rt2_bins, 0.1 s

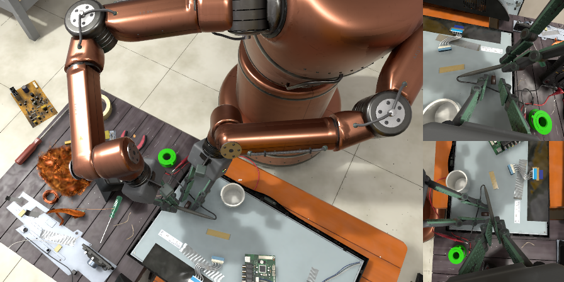R 452 -526 77, 17 28 -94, 86 -51 0, 9. L 441 -473 46, 33 -47 -82, -82 -57 0, 30. Camera 766 -481 1020, -44 10 -89, 26 97 -2

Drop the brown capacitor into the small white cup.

0 128 128 128 128 128 128 254 128 128 128 128 128 128 199
